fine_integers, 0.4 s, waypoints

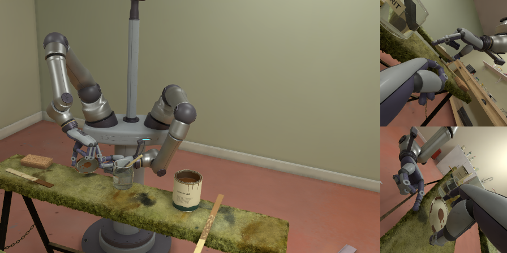R 502 -168 63, 24 0 -97, 31 95 8, 57, tips 16 -3 137, 28 110 139, 6 32 79, -11 28 71. L 373 -132 11, -31 -95 -5, -95 31 2, 0, tips 36 -86 104, 29 -124 133, 5 -28 83, -11 -24 77. Camera 1889 15 805, -92 15 -37, 13 99 9
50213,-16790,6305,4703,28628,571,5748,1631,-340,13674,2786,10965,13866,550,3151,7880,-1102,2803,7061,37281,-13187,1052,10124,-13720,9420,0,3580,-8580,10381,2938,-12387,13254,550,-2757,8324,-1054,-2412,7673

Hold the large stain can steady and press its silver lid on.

52313,-12637,17033,4249,27896,438,4248,1661,385,13763,2698,10274,14014,550,3150,7863,-1090,2810,7055,41247,-1115,3679,11033,-13734,9742,0,3579,-8572,10378,2953,-12430,13310,550,-2742,8350,-1015,-2414,7655
